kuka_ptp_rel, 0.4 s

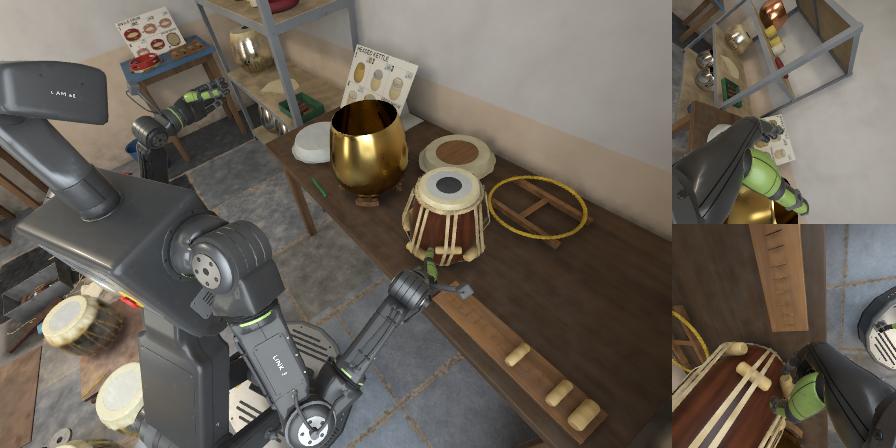R joints -29 22 41 120 50 -65 146, 351 -471 126, 97 12 -19, -16 -18 -97, 21, tips 15 21 124, 15 72 125, 6 43 74, -10 40 64, -21 39 60. L joints 29 28 -8 140 18 -71 126, 491 160 491, 65 -75 11, -76 -63 17, 96, tips 15 12 123, 21 -106 124, 4 -106 125, -13 -107 122, -28 -104 102. Torso joints 421. Base. Camera -114 -544 821, 54 40 -74, 41 -89 -17

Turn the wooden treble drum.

R: PTP_REL {A1 -5.49, A2 6.73, A3 2.37, A4 -5.38, A5 8.47, A6 7.38, A7 -23.43}
R: GRIP(21.6)
R: SET_ring({ring_x 0.0, ring_y 0.0, ring_z 1.3})
